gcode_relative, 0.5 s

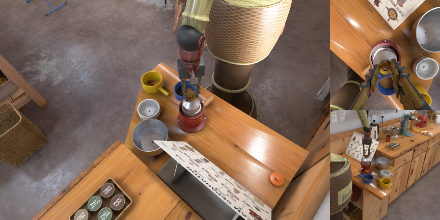R -29 -566 215, 0 0 -100, -82 -57 0, 30. Base. Camera 209 -1047 921, -35 43 -83, 87 49 -11

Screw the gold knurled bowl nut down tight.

G91 G1 X-0.7 Y0.1 Z0.1 A-0.2 B0.1 C-22.5 S0.0
